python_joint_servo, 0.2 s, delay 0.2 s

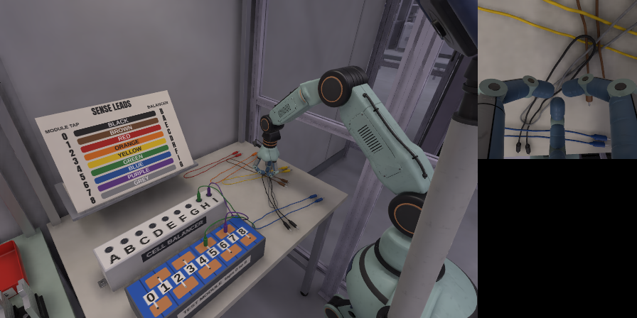R joints 8 39 88 2 44 116, 542 -80 62, 1 0 -100, -58 -82 -1, 12, tips 0 -13 132, 13 7 133, -13 7 133. Torso joints 279. Base. Camera -48 664 742, 60 -59 -54, -68 -73 3
arm.servo_j([0.145, 0.689, 1.538, 0.036, 0.776, 2.017])
arm.gripper.move(0.012)
arm.move_thumb(0.000, -0.013, 0.132)
arm.move_index(0.013, 0.007, 0.133)
arm.move_middle(-0.013, 0.007, 0.133)
torso.move(0.279)
base.move(0.000, 0.000, 0.000)

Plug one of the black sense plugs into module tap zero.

arm.servo_j([0.139, 0.731, 1.535, 0.026, 0.741, 2.038])
arm.gripper.move(0.014)
arm.move_thumb(0.000, -0.016, 0.133)
arm.move_index(0.014, 0.007, 0.133)
arm.move_middle(-0.013, 0.008, 0.133)
